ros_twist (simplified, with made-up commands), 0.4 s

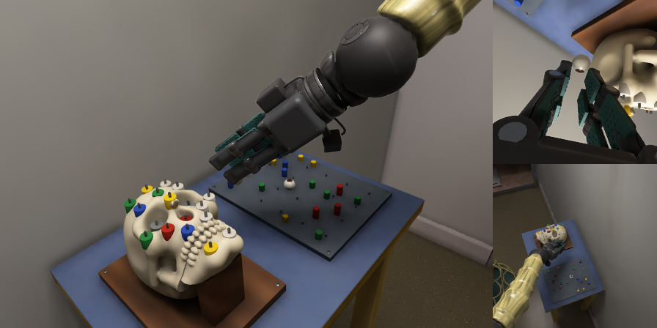R 616 26 144, 55 52 -65, -69 72 0, 20. Camera 240 244 414, 71 -46 -54, -57 -82 -5

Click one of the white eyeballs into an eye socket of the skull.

twist: {linear: {x: -0.043, y: 0.154, z: 0.105}, angular: {x: 0.00, y: -0.01, z: 0.66}}
gripper: {position: 0.017}
